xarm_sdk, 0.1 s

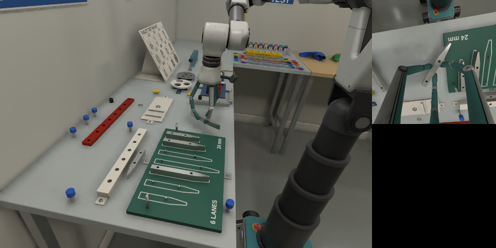R 404 -117 60, 0 -1 -100, 63 78 -1, 24, tips 0 -11 201, 18 12 200, -18 13 202. Base. Camera 378 591 473, 11 -84 -54, -98 -17 7
arm.set_servo_cartesian([403.9, -116.9, 59.8, -179.7, 0.2, 141.2])
arm.set_gripper_position(114)
arm.move_thumb(0.0, -11.2, 200.5)
arm.move_index(18.0, 12.1, 200.0)
arm.move_middle(-17.5, 12.5, 201.6)
base.move(0.0, 0.0, 0.0)

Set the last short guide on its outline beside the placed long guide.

arm.set_servo_cartesian([416.7, -50.6, 69.7, -179.3, 0.4, 149.2])
arm.set_gripper_position(40)
arm.move_thumb(0.0, 8.5, 192.7)
arm.move_index(15.0, -3.7, 197.0)
arm.move_middle(-14.7, -3.3, 197.4)
base.move(-0.1, 0.1, 0.0)
